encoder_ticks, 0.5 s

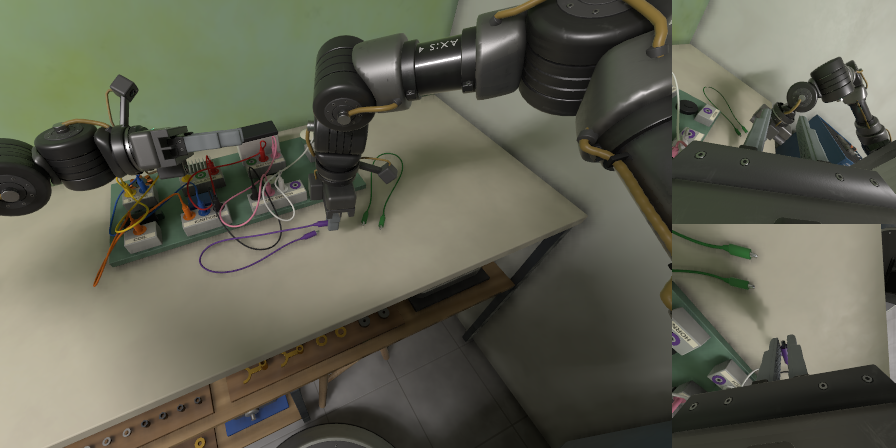R joints 106 -1 -112 87 -64 17 79, 524 10 69, 1 6 -100, -98 -18 -2, 11. L joints 89 62 -103 115 9 24 -68, 526 155 257, 24 -97 -1, -84 -21 49, 37. Torso joints 643. Base. Camera 127 2 535, 64 0 -77, 0 -100 0
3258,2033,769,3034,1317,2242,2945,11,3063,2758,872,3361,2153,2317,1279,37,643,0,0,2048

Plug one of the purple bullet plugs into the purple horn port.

3213,2284,889,3189,1483,2147,2965,0,3224,2682,880,3368,1857,2226,1922,37,642,0,0,2048
